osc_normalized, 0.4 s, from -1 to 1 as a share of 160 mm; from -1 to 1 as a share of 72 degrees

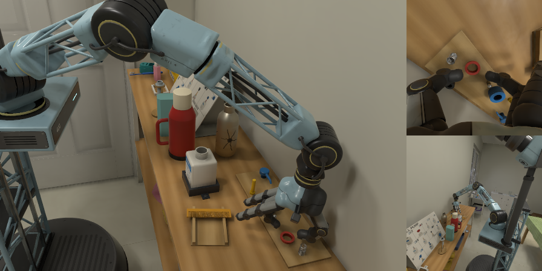R 802 -341 39, -6 4 -100, -86 51 7, 44, tips 0 -35 158, 30 125 157, 0 33 160, -30 125 157. Base. Camera 500 -932 714, 10 84 -53, 100 -9 4

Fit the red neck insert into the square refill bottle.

[0.001, -0.001, -0.026, 0.000, 0.000, 0.028, 0.42, 0.000, 0.000, 0.000, 0.000, 0.000, 0.000, 0.000, 0.000, 0.000, 0.000, 0.000, 0.000, 0.000, 0.000, 0.000]
